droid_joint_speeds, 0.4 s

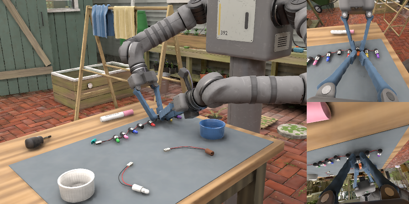R joints 56 34 -67 102 -122 78 128, 511 -4 24, 4 59 -81, -100 5 -1, 13. L joints 50 44 -64 96 -85 63 -92, 512 46 39, -3 -85 -53, -98 14 -17, 8. Camera 1171 809 413, -59 -74 -31, -78 63 -2

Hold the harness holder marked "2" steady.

[-0.05, -0.01, 0.08, -0.14, 0.26, 0.01, -0.21, 1.00, -0.04, 0.06, 0.02, 0.13, -0.08, -0.17, 0.16, 1.00]
